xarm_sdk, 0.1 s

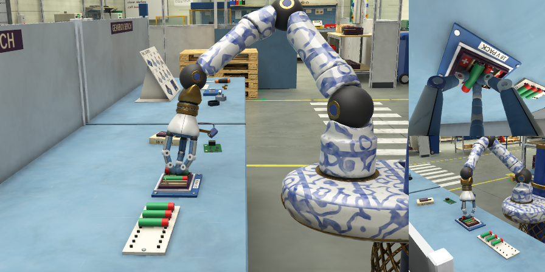R 507 -20 904, 18 27 -95, 0 96 27, 10, tips 0 -24 147, 7 4 145, -6 4 146. Base. Camera 357 1224 1311, 6 -97 -24, -100 -5 -2
arm.set_servo_cartesian([507.0, -19.7, 904.4, 164.1, 10.1, 177.2])
arm.set_gripper_position(61)
arm.move_thumb(0.0, -24.2, 146.9)
arm.move_index(6.9, 3.7, 145.2)
arm.move_middle(-6.0, 3.9, 146.1)
base.move(0.0, 0.0, 0.0)

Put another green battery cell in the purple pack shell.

arm.set_servo_cartesian([505.9, -19.6, 903.0, 164.0, 8.7, 177.1])
arm.set_gripper_position(2)
arm.move_thumb(0.0, -10.8, 141.4)
arm.move_index(2.8, -4.3, 141.1)
arm.move_middle(0.0, -7.1, 140.1)
base.move(-0.1, -0.1, 0.0)
